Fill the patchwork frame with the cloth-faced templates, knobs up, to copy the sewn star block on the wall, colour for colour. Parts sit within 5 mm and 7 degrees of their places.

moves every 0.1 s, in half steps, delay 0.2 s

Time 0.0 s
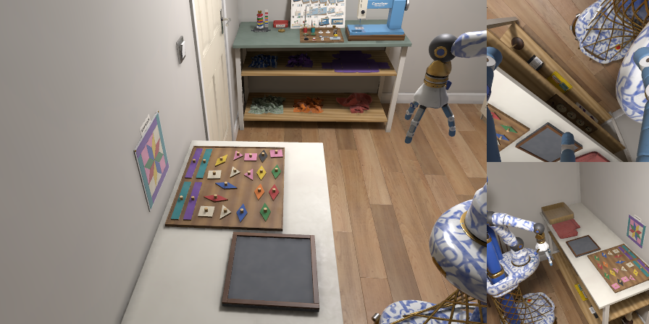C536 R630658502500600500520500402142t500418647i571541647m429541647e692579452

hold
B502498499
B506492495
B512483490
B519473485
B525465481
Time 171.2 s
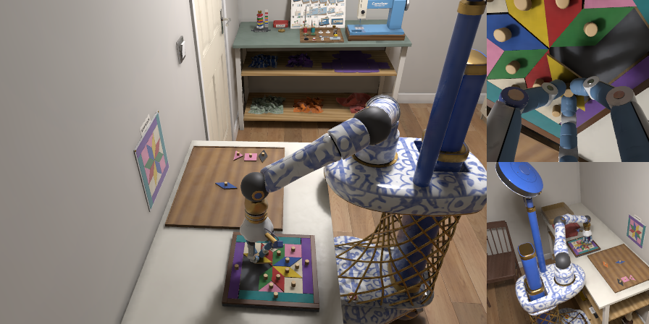C536 R501717436500600500401500487007t500489646i511505646m491506646e574625457

R500508502
R500506502
R502502504
hold
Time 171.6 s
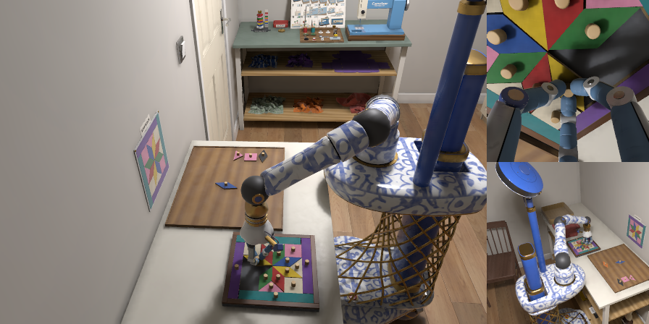C536 R501719436500600500401500487007t500489646i511506646m491506646e573626456

hold
R500500500
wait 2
R500500502500506500500
R500500502500512500500t500505498i492496496m507495496
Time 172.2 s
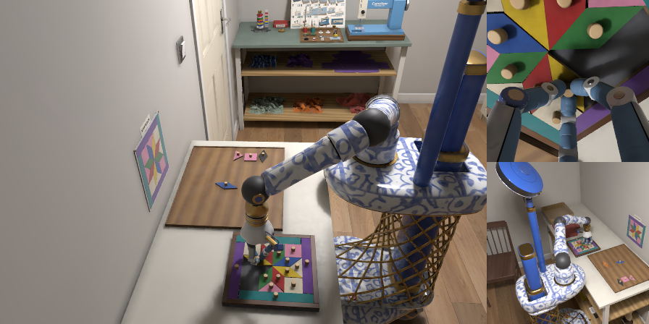C536 R501720436500600500401500487007t500489646i511506646m491506646e573626456

Rt500502499i497499499m503498499
R500502500500504500500t500499500i501500500m500501500
Rt500499500i501501500m499501500
Rt500498500i502501500m498501500
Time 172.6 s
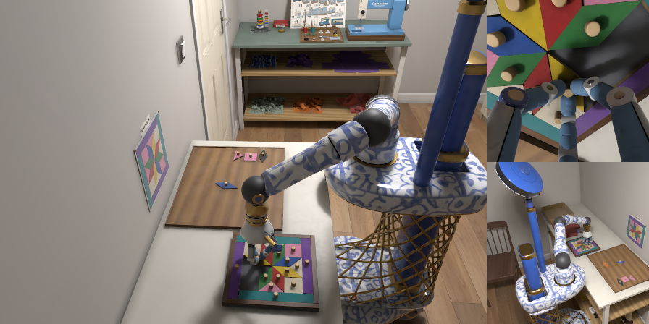C536 R501720436500600500400500493008t500488646i511506646m491506647e574626456

R500498500t500498500i502501500m498501500
R500496500t500497500i503502500m497502500
R500488500i501501500m496502500
R500480500t500498500i501501500
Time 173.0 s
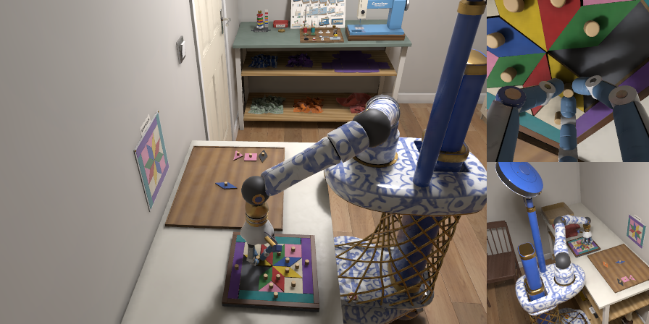C536 R501720436500600500400500493013t500486646i514507646m489507647e574626456

R500474504
R500472510500502500500t500499500m499500500
R497474528500508500500t500499500i500501500
R494478550500514500500e502480508
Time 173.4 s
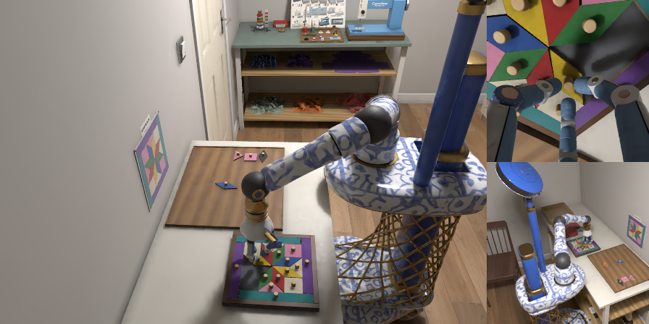C536 R501715437500600500400500494018t500483646i515508646m485509647e574623457

R489486582500522500500e498476512
R486492607502528500500e491476516
R485494623502532498500e481476523
R483498631500534498500e473478525
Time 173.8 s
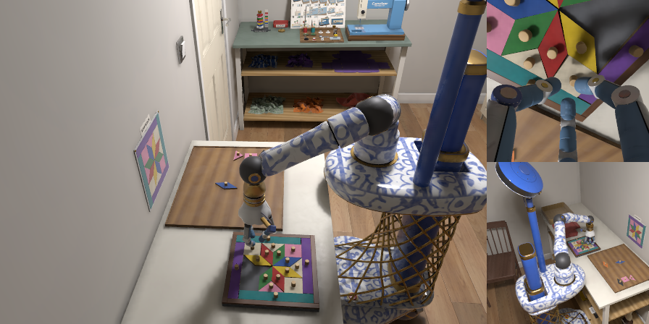C536 R500712450499600499400500506019t500483646i515509646m485509647e575619459

R483500633500536500500e469482527
R481500633502536500500e463488530
R483500633502534500500e457492532
R483498633502534500500e453494534
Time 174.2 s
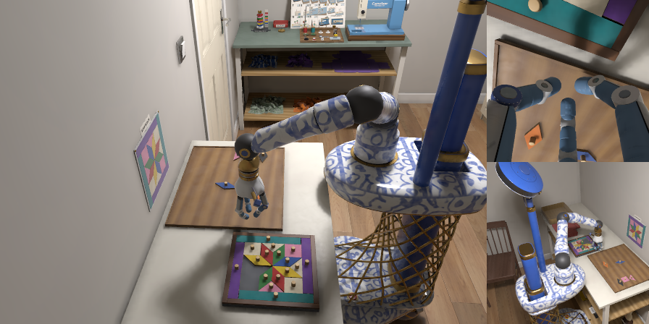C536 R496712481500600499406500534019t500483646i515509646m485509647e567614466

R483498633502536500500e449500538
R483500633500536500500e446504544
R483500633500536500500e442508548
R483500633502534500500e442510552
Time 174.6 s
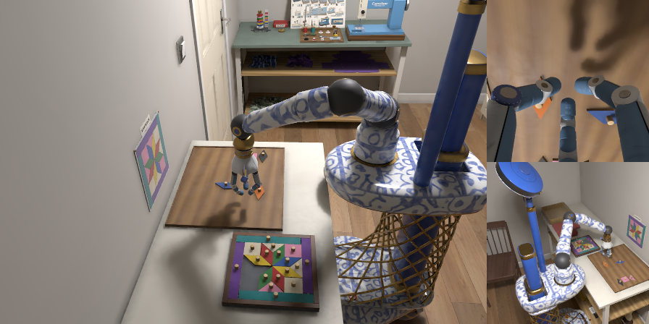C536 R493711509500600499418500557019t500483646i515509646m485509647e557613475

R483500633502534500500e440514556
R483500633502536500500e440518562
R483500633502536500500e443520568
R485500631500534500500e445524574
